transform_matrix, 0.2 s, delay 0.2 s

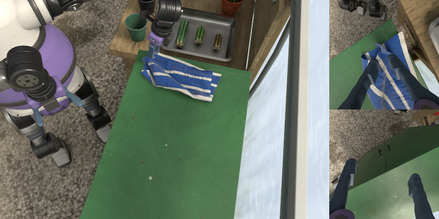R 440 67 1190, 0 0 -100, 0 100 0, 100. L 314 442 1068, -12 -20 -97, -48 87 -12, 18. Camera 876 136 1886, -37 24 -90, 52 85 1
right matrix: -1.000 0.000 0.001 0.440 0.000 1.000 0.001 0.067 -0.001 0.001 -1.000 1.190; gripper: 0.100
left matrix: -0.870 -0.478 -0.121 0.314 -0.450 0.871 -0.198 0.442 0.200 -0.118 -0.973 1.068; gripper: 0.018

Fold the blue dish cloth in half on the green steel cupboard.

right matrix: -1.000 0.000 0.000 0.440 0.000 1.000 0.001 0.067 0.000 0.001 -1.000 1.190
left matrix: -0.850 -0.523 -0.063 0.382 -0.515 0.850 -0.112 0.497 0.112 -0.063 -0.992 1.074; gripper: 0.015
